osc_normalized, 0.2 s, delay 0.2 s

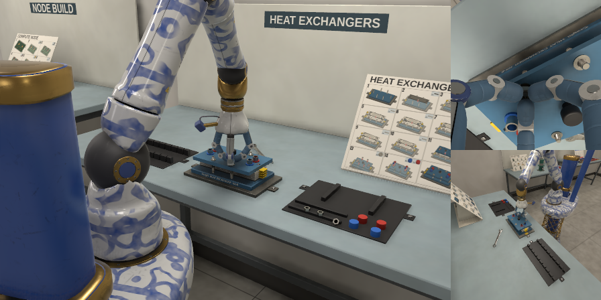R 457 -109 70, 1 1 -100, 99 15 1, 8, tips 0 -12 131, 10 6 132, -10 6 132. Base. Camera -546 -354 496, 91 24 -35, 25 -97 -1

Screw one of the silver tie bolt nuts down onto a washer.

[0.002, -0.003, -0.001, -0.010, 0.005, -0.686, 1.00, 0.000, 0.000, 0.000, 0.000, 0.000, 0.000, 0.000, 0.000, 0.000, 0.000, 0.000, 0.000]
